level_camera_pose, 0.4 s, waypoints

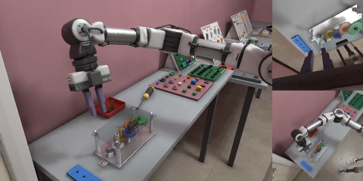R -109 319 514, 21 95 -23, 76 -1 65, 22. Base. Camera 1275, 0 44 90, 100 -1 0
R473580379521595477576499565022 B500500500

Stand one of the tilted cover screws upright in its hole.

R469593378532593479555500584022
